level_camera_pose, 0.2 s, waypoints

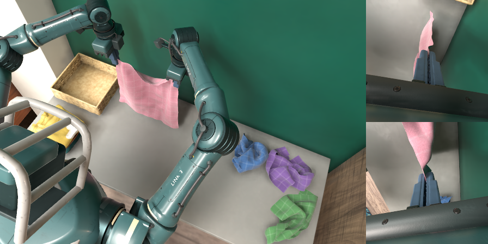R 19 813 596, -7 100 2, 38 0 93, 2. L -194 808 681, 8 100 -3, 38 -1 92, 2. Base. Camera 1911, 4 88 48, 100 -5 0
R505703399493600502538500593002 L451702420508600497538499592002 B500500500

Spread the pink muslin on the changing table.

R511706406499599514538487592000 L452705430511599509538487592000
